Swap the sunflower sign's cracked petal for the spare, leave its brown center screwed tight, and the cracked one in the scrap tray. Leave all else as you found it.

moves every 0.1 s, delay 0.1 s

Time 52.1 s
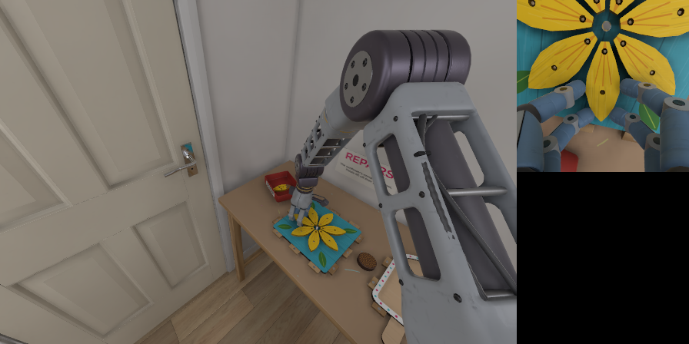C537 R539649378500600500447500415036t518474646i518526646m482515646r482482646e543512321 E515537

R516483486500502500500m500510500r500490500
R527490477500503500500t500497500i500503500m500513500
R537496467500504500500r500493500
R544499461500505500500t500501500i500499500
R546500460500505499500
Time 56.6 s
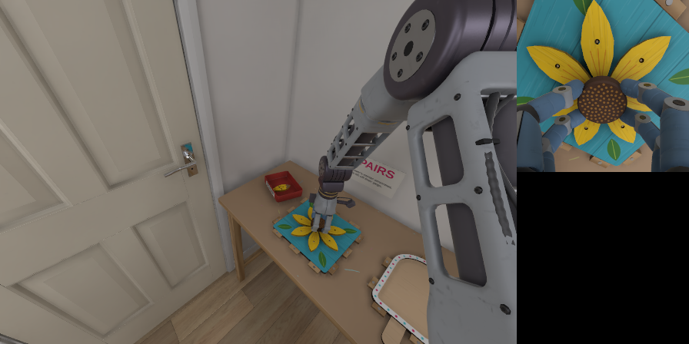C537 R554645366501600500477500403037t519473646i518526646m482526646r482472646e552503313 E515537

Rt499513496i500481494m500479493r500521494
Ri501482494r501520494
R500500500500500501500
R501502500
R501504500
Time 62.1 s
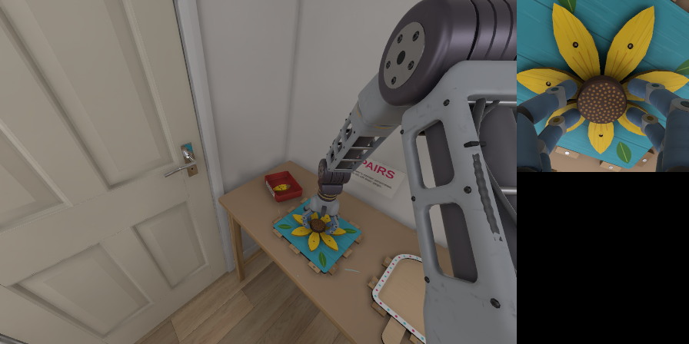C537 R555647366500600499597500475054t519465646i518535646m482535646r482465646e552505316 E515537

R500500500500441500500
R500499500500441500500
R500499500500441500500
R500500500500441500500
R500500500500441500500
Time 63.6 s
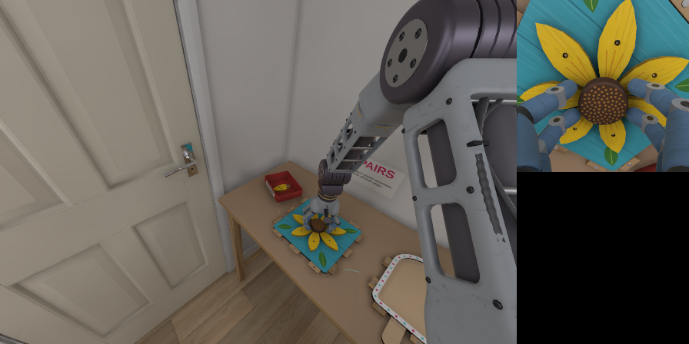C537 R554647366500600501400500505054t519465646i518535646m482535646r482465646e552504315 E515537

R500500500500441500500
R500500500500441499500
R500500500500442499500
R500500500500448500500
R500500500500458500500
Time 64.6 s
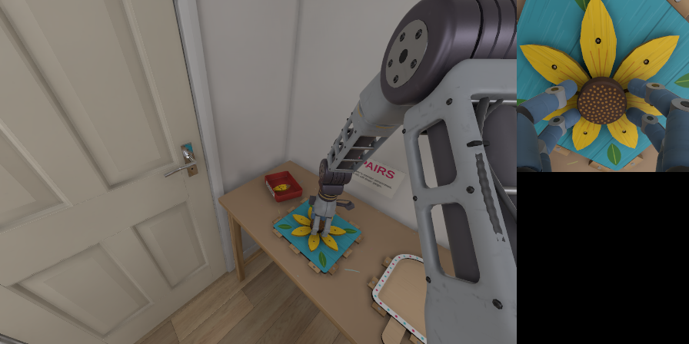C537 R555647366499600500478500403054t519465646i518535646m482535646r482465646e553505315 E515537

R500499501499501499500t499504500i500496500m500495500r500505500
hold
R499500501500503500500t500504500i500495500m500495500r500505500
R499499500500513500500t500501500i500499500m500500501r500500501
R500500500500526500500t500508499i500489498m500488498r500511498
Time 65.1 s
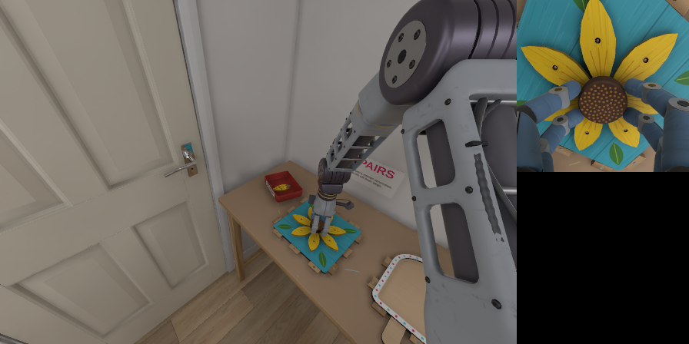C537 R554647367500600500473500404046t518469646i518531646m482530646r482470646e552505315 E515537

R500500500500541500500t500517495i500475492m500475492r500525492
R500500500500553500500t500523493i500467488m500466487r500534487
R500500500500559500500t500517495i500475492m500474491r500527491
R500500500500560500500t500513497i500481495m500480494r500521494
R500500500500560500500t500509498i500486497m500486496r500515496
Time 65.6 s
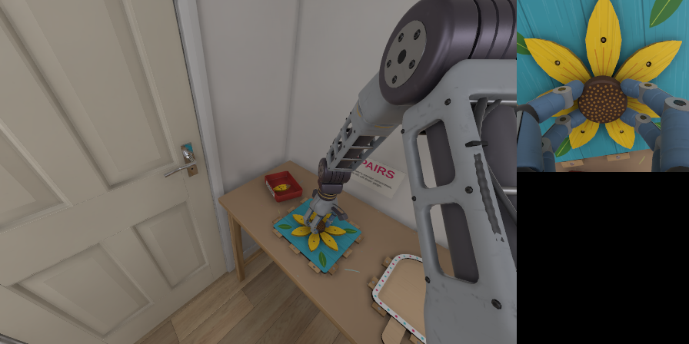C537 R554647366500600500408500460038t519473646i518527646m482527646r482473646e552505315 E515537

R500500500500560500500t500506499i500490498m500490498r500511498
R500500500500559500500t500504499i500493498m500493498r500508498
R500500500500559500500t500502500i500496499m500495499r500506499
R500500500500560500500t500501500i500497499m500497499r500504499
R500500500500560500500
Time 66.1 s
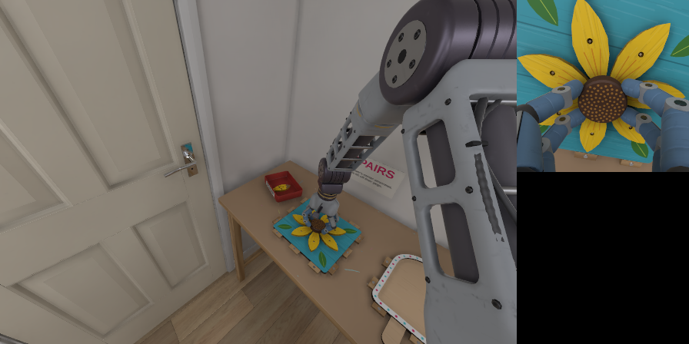C537 R554647367500600500424500565040t519471646i518528646m482528646r482472646e552505315 E515537

R500501500501560500500
R500501500501560500500t500503499i500496499m500495499r500505499
R500500500500560500500t500504499i500495499m500494499r500507498
R500500500500560501500i500494499m500493499r500508498
R500500500500559500500t500505499i500493499m500492499
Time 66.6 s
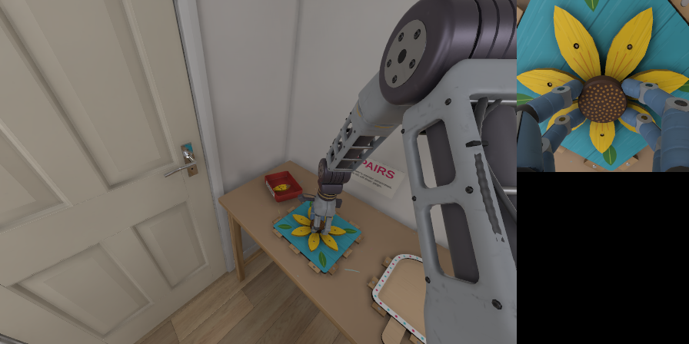C537 R554647367500600500526500596040t519472646i518528646m482528646r482472646e552505315 E515537

R500500500500559500500m500492498
R500500500500560500500
R500500500501560500500t499503499m500493499r500507499
R500500500500560500500i501495499m501495499r501506499
R500500500500560500500r501505499
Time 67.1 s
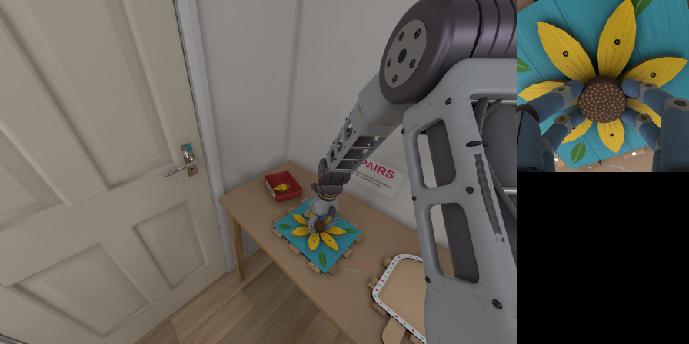C537 R554647366500600501598500518040t519472646i518528646m482528646r482472646e552505315 E515537

R500501500500560500500i501495499m501495499
R500500500500559500500t500504499m501494498r501507498
R500500500500559500500i501493498m501493498
R500501500500559500500t500505499i501493498m501493498r501508498
R500500500500553500500m501492498r501508498
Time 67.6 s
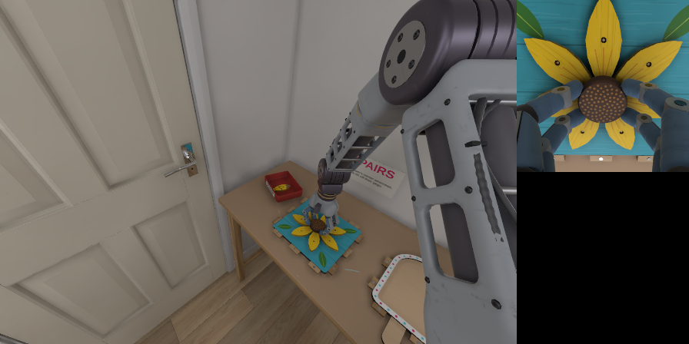C537 R554647366500600500560500420040t518471646i518528646m482528646r482472646e552505315 E515537

R500500500500543500500t500506499i501492498m501491498r501509498
R500500500500525500500m501491498r501510498
Rm501491498r501510498
Ri501492498m501492498r501509498
Rt500504499i501493499m501493499r501508499
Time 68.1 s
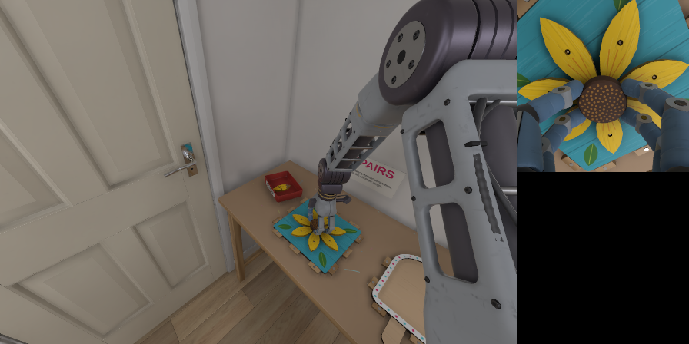C537 R554647366500600500512500401040t518472646i518528646m482528646r482472646e552505315 E515537

Rt500503499i501495499m501495499r501506499
Rt500501500i500498500m500498500r500502500
Rt500499500i500500499m500500499r500500499
Ri500501500m500501500r500499500
R500501500500498500500t500499500
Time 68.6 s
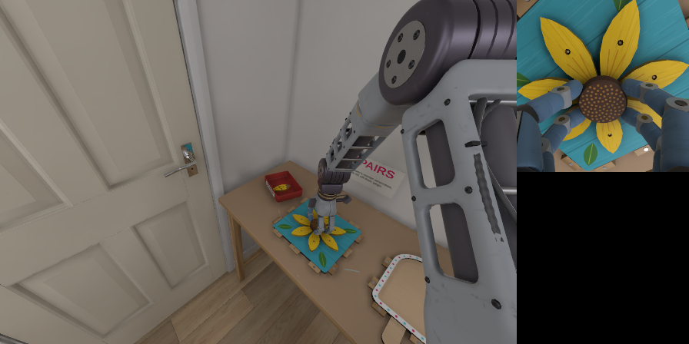C537 R554647366500600500512499401042t519471646i518529646m482529646r482471646e552505315 E515537

R500500500500488500500t500499500i500501500m500501500r500499500
R500500500500476500500t500497500i500503500m500503500r500497500
R500500500500461500500t500495500i500505500m500505500r500495500
R500500500500450500500t500496500i500503500m500504500r500497500
R500500500500446500500t500498500i500502500r500498500
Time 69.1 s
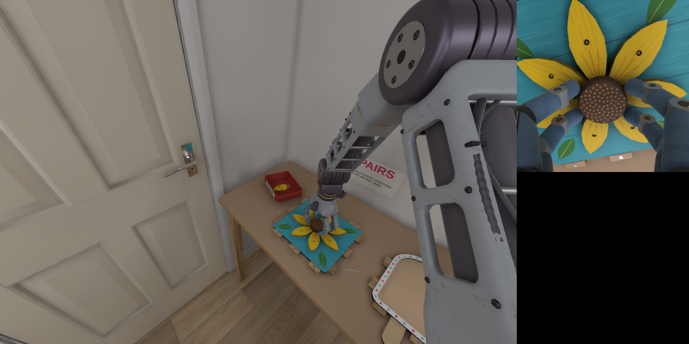C537 R554647366500600500554500416050t519467646i518533646m482533646r482467646e552505315 E515537

R500500500500445500500i500501500r500499500
R500500500500444500500r500499500
R500500500500444500500i500501500
R500500500500445500500
R500500500500445500500
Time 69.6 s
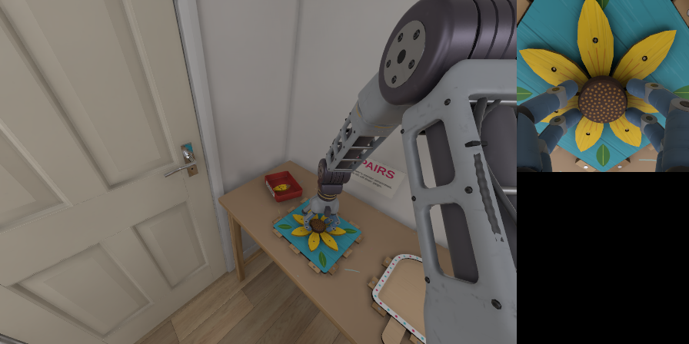C537 R554647366500600500600500505052t519466646i518534646m482534646r482466646e552505315 E515537

R500500500500444500500
R500500500500444500500
R500499500500445500500
R500499500500445500500
R500500500500444500500i500501501
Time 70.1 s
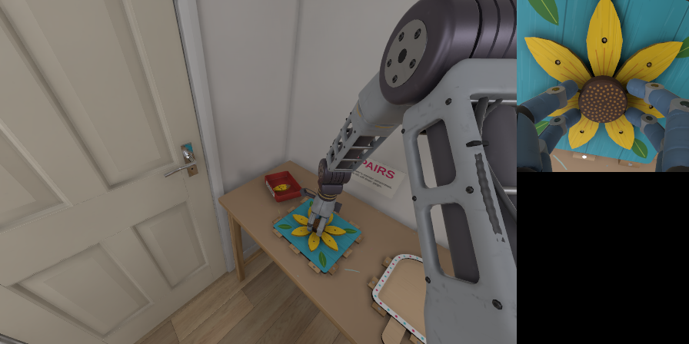C537 R554647366500600500546500589052t519466646i518534646m482534646r482466646e552505315 E515537

R500500500500444500500
R500500500500445500500
R500500500500445500500
R500500500500444500500
R500500500500444500500
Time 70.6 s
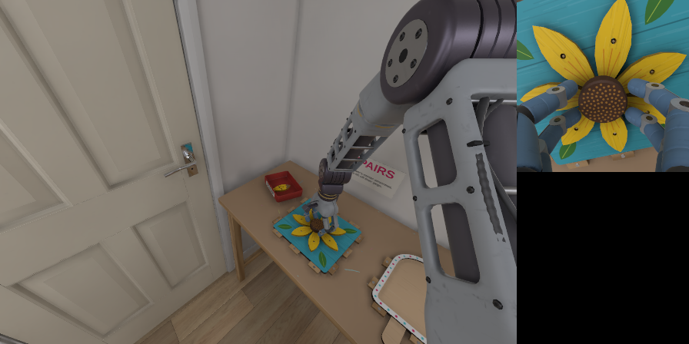C537 R554647366499600500447499585054t519466646i518535647m482534646r482466646e553505315 E515537

R500500500500445499500
R500500500500445499500
R500500500500444500500
R500500500500444500500
R500500500500445500500
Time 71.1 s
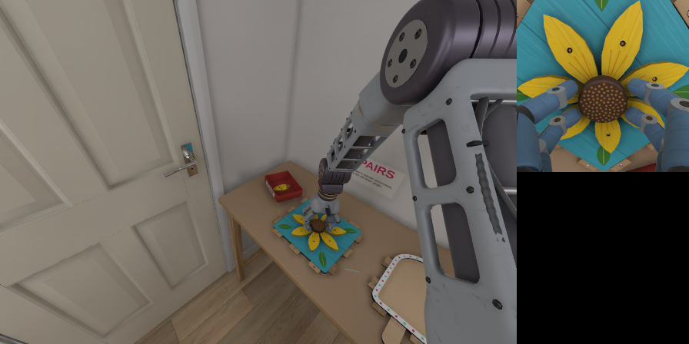C537 R554647366499600500400499496053t519466646i518535647m482534646r482466646e553505315 E515537

R500500500500445500500
R500500500500444499500
R500500500500445499500
R500500500500452500500
R500500500500461500500
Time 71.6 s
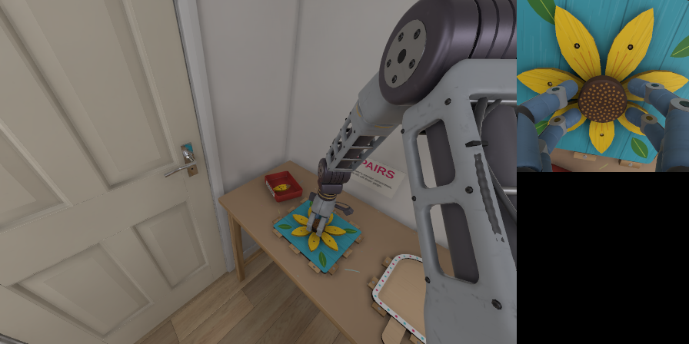C537 R554647366500600500452500412053t519466646i518535647m482534646r482466646e552505315 E515537

R500500500500477500500
R500500500500492500500
hold
hold
Rt500503501i500496500m500497501r500503501
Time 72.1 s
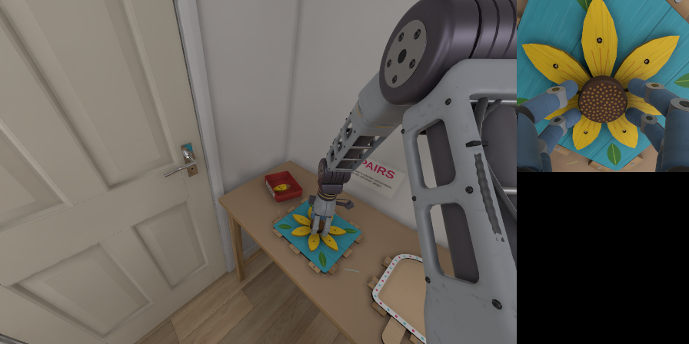C537 R554647366500600500478500402053t519466646i518535647m482534646r482466646e552505315 E515537

Rt500504501i500495500m500496501r500505501
Rt500505500i500495500m500495500r500505500
R500501500500503500500t500504499i500495499m500495499r500505499
R500501500500513500500t500512497i500483496m500484496r500516496
R500500500500526500500t500512497i500482495m500482495r500518495
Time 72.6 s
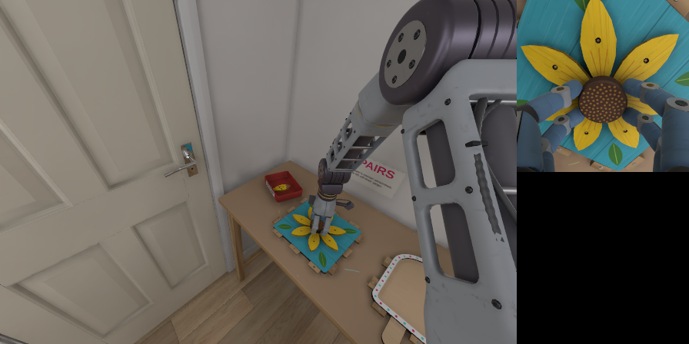C537 R554647366500600500474500403042t519471646i518529646m482529646r482471647e552505315 E515537

R500500500500541500500i500486496m500485496r500515496
R500500500500553500500t500507499i500490498m500490498r500511498
R500500500500558500500t500504499i500493499m500493499r500507498
R500500500500559500500t500503499i500496499m500495499r500505499
R500500500500560500500t499502499i500497499m500497499r500504499
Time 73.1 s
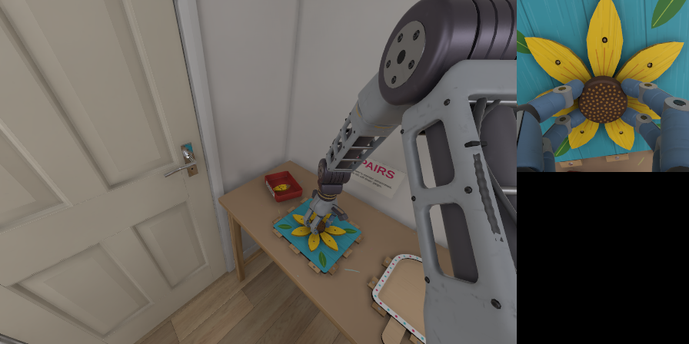C537 R554647366500600500409500459039t519472646i518528646m482528646r482472646e552505315 E515537

R500500500500560500500t499501500i500498500m500498500r500503500
R500500500500560501500i500498500r500502500
R500500500500560501500t500502499i500496499m500496499r500504499
R500500500500559500500t500503499
R500500500500559500500i500497499m500496499r500504499
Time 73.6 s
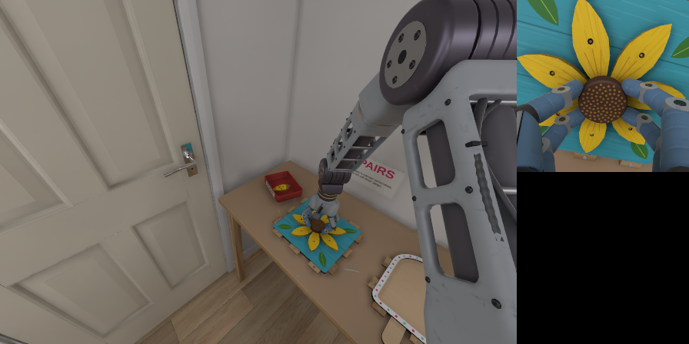C537 R554647366499600500423500564041t518472646i518528646m482529646r482472647e553505315 E515537

R500500500500560500500t500503500i500495499m500495499r500505499
R500500500500560500500t500505499i500493498m500493498r500507498
R500500500500559500500m500492498r500508498
R500500500500559500500t500504499i500494499m500493499r500507499
R500500500500560500500i500495499m500495499r500505499
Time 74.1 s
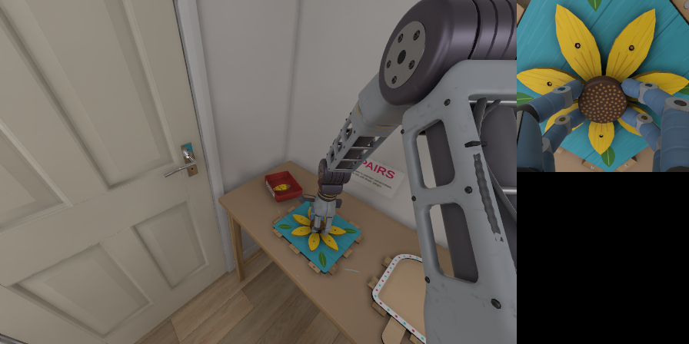C537 R554647366500600500524500597040t518472646i518528646m482528646r482472646e552505315 E515537

R500500500500560500500t500503499i500496499
R500500500500560500500m500496499r500504499
R500500500500560500500t500502499
R500500500500559500500t500503500m500495499r500505499
R500500500500559500500t500504500i500493499m500493499r500507499
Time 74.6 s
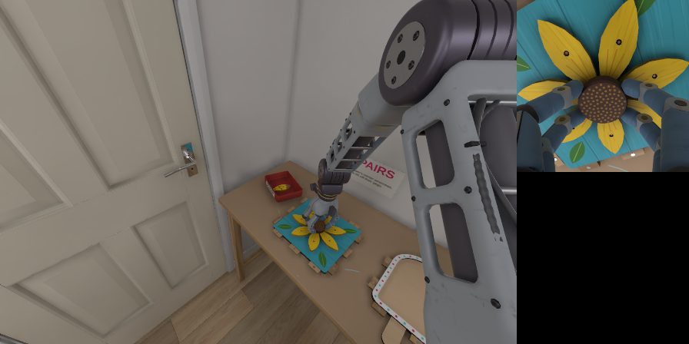C537 R554647367500600500598500520040t519472646i518528646m482528646r482472646e552505315 E515537

R500500500500560500500t500506499i500491498m500491498r500509498
R500500500500560500500i500492498m500492498r500508498
R500500500500559500500t500503499i500495499m500494499r500506499
R500500500500558500500t500502499i500497499m500496499r500504499
R500500500500552499500t500501500i500498500m500498500r500502500
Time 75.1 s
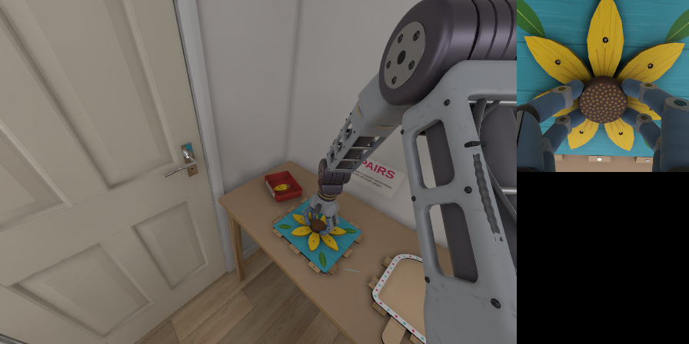C537 R554647367500600500562500421040t519472646i518528646m482528646r482472646e553505315 E515537

R500500500500543499500i500498500
R500500500500525500500t500503499i500496499m500496499r500504499
R500500500500509500500i500495499m500495499r500505499
Rt500502499i500496499m500496499r500504499
Rm500496499
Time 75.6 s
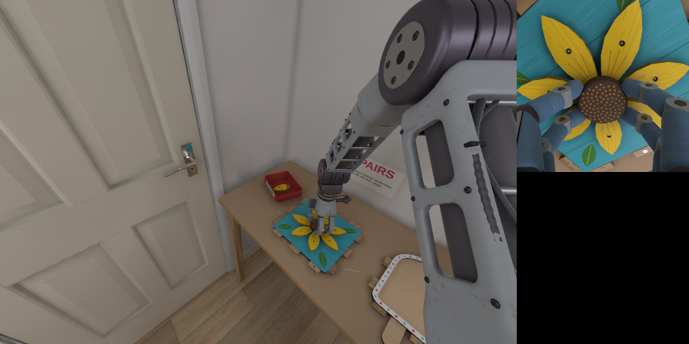C537 R554647366500600500514500401040t519472646i518528646m482528646r482472646e552505315 E515537

hold
Rt500501500i500499500m500499500r500501500
R500500500500499500500t500499500i500501500m500501500r500499500
hold
R500500500500498500500t500499500i500501500m500501500r500499500
